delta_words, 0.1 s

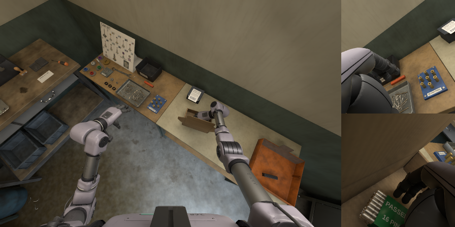R 240 899 274, 0 100 0, -100 0 -1, 62, tips 15 8 125, 24 85 126, 5 85 126, -14 85 122, -35 82 110. L -271 623 213, 8 98 19, -41 20 -89, 96, tips 15 12 123, 26 -105 124, 5 -106 125, -16 -106 122, -40 -102 103. Base. Head 0 69. Camera 932, 0 93 36, 100 0 0

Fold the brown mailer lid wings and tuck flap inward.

R right 0 open 1t500500500i500501500m500501500r500500500l499504499 L right 0 B500500500
